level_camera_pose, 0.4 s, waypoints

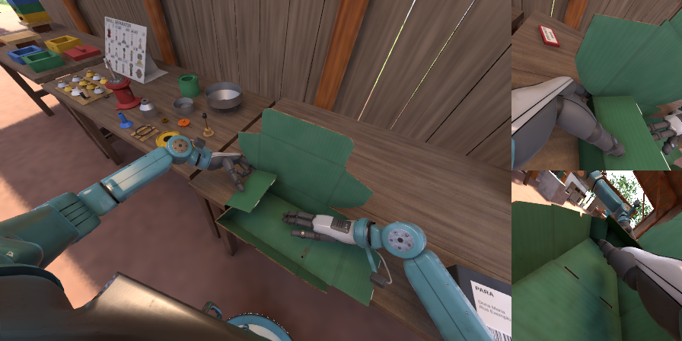R 152 546 216, -27 95 13, -82 -30 49, 15, tips 55 104 75, 24 132 108, 3 135 118. L -14 474 363, 70 37 -61, -53 -29 -80, 68, tips 20 8 124, 15 -106 124, 6 -44 75. Base. Head 20 50. Camera 1333, 0 76 64, 100 0 0
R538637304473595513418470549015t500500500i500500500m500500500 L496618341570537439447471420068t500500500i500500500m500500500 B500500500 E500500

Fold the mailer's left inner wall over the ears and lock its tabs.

R531615288474594479412486545029t501500500i502511489m502518484 L496621340570539440447474420055t475496496
